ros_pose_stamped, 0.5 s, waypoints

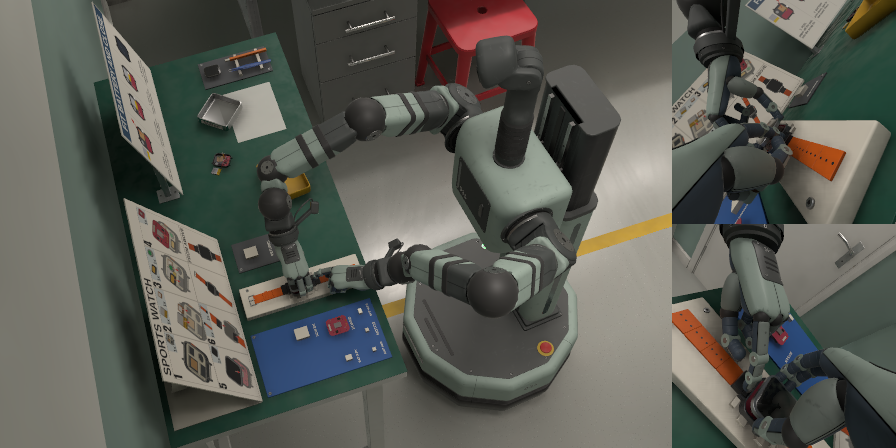R 548 7 44, 1 1 -100, 7 100 1, 39, tips 13 13 104, 20 65 105, 4 65 105, -8 35 47. L 481 39 10, 32 -17 -93, -84 41 -36, 0, tips 28 -65 79, 24 -92 101, 5 -34 53, -9 -32 49. Base. Camera 702 841 1647, -15 -50 -85, -92 38 -6
right_pose: {position: {x: 0.5482, y: 0.0069, z: 0.0435}, orientation: {x: 0.037, y: 0.999, z: 0.006, w: 0.004}}
right_gripper: {position: 0.0394}
right_thumb: {thumb_x: 0.0125, thumb_y: 0.0133, thumb_z: 0.1045}
right_index: {index_x: 0.0200, index_y: 0.0654, index_z: 0.1053}
right_middle: {middle_x: 0.0039, middle_y: 0.0653, middle_z: 0.1055}
right_ring: {ring_x: -0.0083, ring_y: 0.0350, ring_z: 0.0475}
left_pose: {position: {x: 0.4815, y: 0.0393, z: 0.0097}, orientation: {x: -0.519, y: 0.834, z: -0.159, w: 0.096}}
left_gripper: {position: 0.0000}
left_thumb: {thumb_x: 0.0278, thumb_y: -0.0655, thumb_z: 0.0794}
left_index: {index_x: 0.0243, index_y: -0.0915, index_z: 0.1012}
left_middle: {middle_x: 0.0047, middle_y: -0.0338, middle_z: 0.0533}
left_ring: {ring_x: -0.0086, ring_y: -0.0318, ring_z: 0.0491}
base: {forward: 0.0000, left: 0.0000, turn_left: 0.000}

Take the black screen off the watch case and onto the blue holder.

right_pose: {position: {x: 0.5499, y: 0.0067, z: 0.0474}, orientation: {x: 0.036, y: 0.999, z: 0.005, w: 0.001}}
right_gripper: {position: 0.0246}
right_thumb: {thumb_x: 0.0165, thumb_y: 0.0542, thumb_z: 0.0876}
right_index: {index_x: 0.0174, index_y: 0.0424, index_z: 0.0992}
right_middle: {middle_x: 0.0040, middle_y: 0.0425, middle_z: 0.0967}
right_ring: {ring_x: -0.0083, ring_y: 0.0359, ring_z: 0.0466}
left_pose: {position: {x: 0.4848, y: 0.0433, z: -0.0057}, orientation: {x: -0.527, y: 0.836, z: -0.127, w: 0.085}}
left_thumb: {thumb_x: 0.0277, thumb_y: -0.0651, thumb_z: 0.0800}
left_index: {index_x: 0.0200, index_y: -0.0839, index_z: 0.1058}
left_middle: {middle_x: 0.0047, middle_y: -0.0338, middle_z: 0.0532}
left_ring: {ring_x: -0.0085, ring_y: -0.0318, ring_z: 0.0497}
base: {forward: -0.0001, left: 0.0000, turn_left: 0.000}
